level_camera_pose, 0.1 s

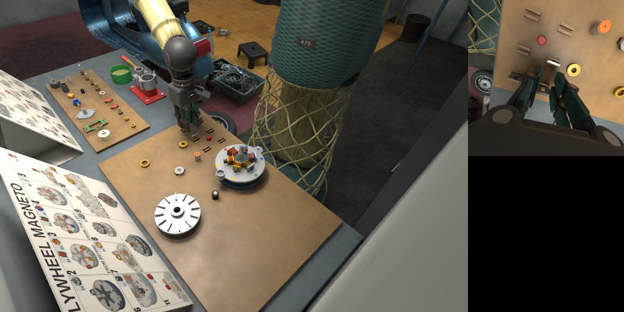R -129 592 684, 0 100 -1, -69 0 -72, 25. Base. Camera 655, 2 74 67, 100 -3 0
R468648421500600499431500428025 B500500500

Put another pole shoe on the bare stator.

R476644417500600500459500409000
